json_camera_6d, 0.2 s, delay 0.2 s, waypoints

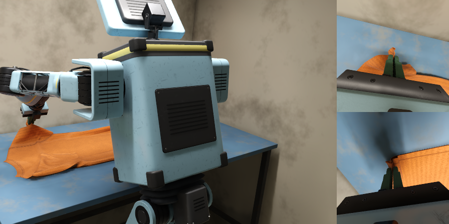R -245 64 1895, -23 90 36, 61 42 -67, 5. L -664 47 1634, -45 62 65, 77 -10 63, 3. Base. Camera 1437, 8 -96 -27
{"right": {"position": [-0.245, 0.064, 1.895], "rotation": [0.760, -0.064, 0.646, 0.607, 0.425, -0.672], "gripper": 0.005}, "left": {"position": [-0.664, 0.047, 1.634], "rotation": [-0.450, -0.780, 0.435, 0.774, -0.097, 0.626], "gripper": 0.003}, "base": [0.000, 0.000, 0.000]}

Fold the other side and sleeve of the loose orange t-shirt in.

{"right": {"position": [-0.227, 0.050, 1.872], "rotation": [0.755, -0.023, 0.655, 0.559, 0.544, -0.625], "gripper": 0.007}, "left": {"position": [-0.627, 0.000, 1.582], "rotation": [-0.443, -0.791, 0.422, 0.773, -0.099, 0.627], "gripper": 0.001}, "base": [0.000, -0.001, 0.000]}
